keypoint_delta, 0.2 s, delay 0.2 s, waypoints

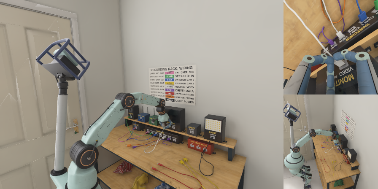R 191 489 1178, 24 96 17, 39 -25 89, 4, tips 0 1 132, 16 6 132, -11 6 131. Base. Camera 628, -1 15 99, 100 5 0

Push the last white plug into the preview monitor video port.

R495504494519491524515489515t500506495i490497494m507496495 B500501500
